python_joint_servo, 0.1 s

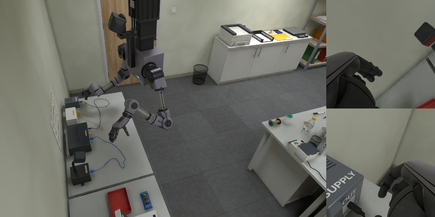R joints -13 23 78 -24 -55 121, 358 -552 77, 36 -5 -93, -6 -100 3, 16, tips 15 25 108, 23 68 109, 5 44 74, -11 40 66, -27 37 59. L joints -2 32 142 4 -95 7, 416 401 427, 14 40 -90, -99 3 -14, 96, tips 15 12 123, 26 -105 124, 5 -106 125, -16 -106 122, -40 -102 103. Torso joints 602. Base. Camera 805 1344 1535, -46 -60 -65, -82 56 6
right.servo_j([-0.232, 0.403, 1.360, -0.419, -0.953, 2.106])
right.gripper.move(0.016)
right.move_thumb(0.015, 0.025, 0.108)
right.move_index(0.023, 0.068, 0.109)
right.move_middle(0.005, 0.044, 0.074)
right.move_ring(-0.011, 0.040, 0.066)
right.move_little(-0.027, 0.037, 0.059)
left.servo_j([-0.035, 0.551, 2.479, 0.065, -1.659, 0.130])
left.gripper.move(0.096)
left.move_thumb(0.015, 0.012, 0.123)
left.move_index(0.026, -0.105, 0.124)
left.move_middle(0.005, -0.106, 0.125)
left.move_ring(-0.016, -0.106, 0.122)
left.move_little(-0.040, -0.102, 0.103)
torso.move(0.602)
base.move(0.000, 0.000, 0.000)

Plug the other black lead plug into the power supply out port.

right.servo_j([-0.306, 0.435, 1.401, -0.446, -0.855, 2.057])
right.move_thumb(0.016, 0.025, 0.108)
right.move_index(0.022, 0.068, 0.109)
right.move_ring(-0.012, 0.040, 0.066)
left.servo_j([-0.035, 0.550, 2.479, 0.063, -1.659, 0.129])
base.move(0.000, 0.000, 0.001)
